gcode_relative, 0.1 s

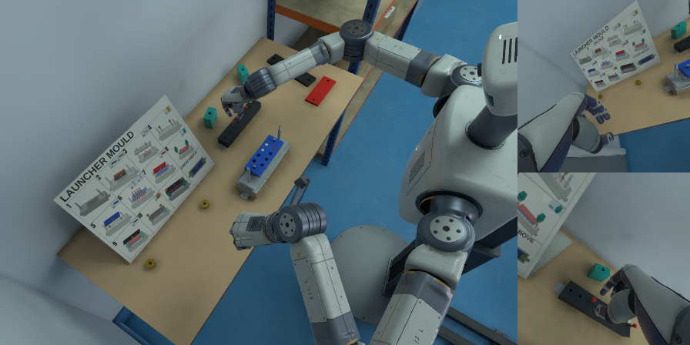R 701 -113 103, -1 0 -100, 99 -17 -1, 8, tips 15 30 124, 15 63 126, 6 44 74, -10 41 66, -22 39 59. L 450 319 243, -1 0 -100, -100 -9 1, 23, tips 14 -28 125, 24 -65 125, 6 -66 126, -10 -40 66, -22 -39 60. Base. Camera 324 591 1045, 19 -48 -86, -93 -37 0

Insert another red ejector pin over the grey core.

T1 G91 G1 X1.5 Y-0.9 Z-3.0 A0.0 B0.0 C0.0 S8.0
T2 G91 G1 X0.0 Y0.0 Z0.0 A0.0 B0.0 C0.0 S22.9
